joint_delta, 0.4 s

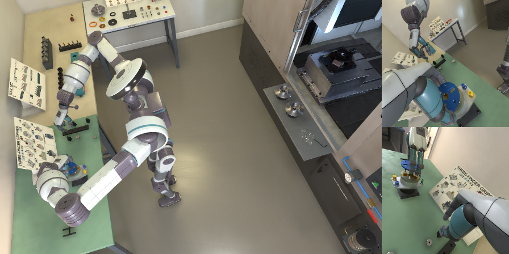R joints 97 74 -108 124 65 -41 26, 543 -271 190, -1 1 -100, 83 56 0, 7, tips 21 38 153, 24 77 155, 9 54 93. L joints 107 40 -122 107 125 -38 -57, 551 43 178, 0 1 -100, 15 99 1, 86, tips 22 -5 153, 30 -111 155, 6 -111 155. Torso joints 568. Base. Camera -76 993 1805, -11 -52 -84, -96 28 -5

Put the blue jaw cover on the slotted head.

R501502501502500500500501t500500500m500500500 L485486494496495524499485t501488501i500507500m500504500 B500500500
